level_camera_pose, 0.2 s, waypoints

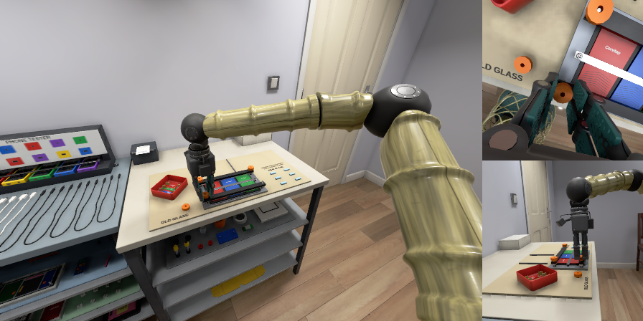R -128 403 486, 0 100 -1, 88 0 47, 24. Camera 475, 0 50 87, 100 0 0
R468601372500600499588500547024

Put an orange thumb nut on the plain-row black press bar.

R468601372501600500598499519020
